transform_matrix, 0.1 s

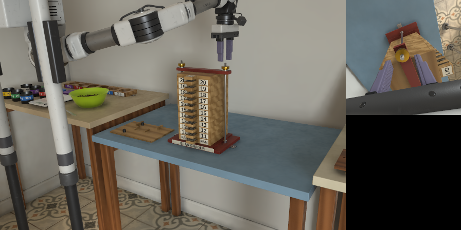R 661 -457 358, -2 0 -100, -98 21 2, 42. Base. Camera -507 -945 535, 81 50 -30, 52 -85 -4
matrix: -0.214 -0.977 -0.019 0.661 -0.977 0.214 0.002 -0.457 0.002 0.019 -1.000 0.358; gripper: 0.042
base: 0.000 0.000 0.000

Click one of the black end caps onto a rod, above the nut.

matrix: -0.305 -0.952 -0.019 0.654 -0.952 0.305 0.003 -0.430 0.003 0.019 -1.000 0.382
